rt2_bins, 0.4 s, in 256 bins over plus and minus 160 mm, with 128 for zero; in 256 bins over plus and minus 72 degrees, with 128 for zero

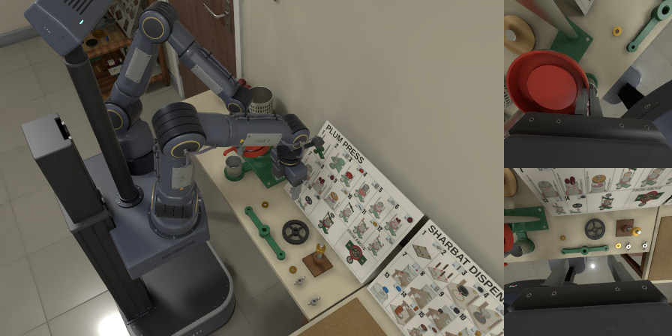R 359 -305 244, 0 0 -100, -1 -100 0, 74. L 360 -43 143, -1 0 -100, -87 -49 1, 3. Base. Camera -111 -887 1236, 33 54 -78, 85 -53 -1

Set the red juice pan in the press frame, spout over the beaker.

0 128 128 127 128 128 128 83 146 122 120 128 128 128 254 128 128 128
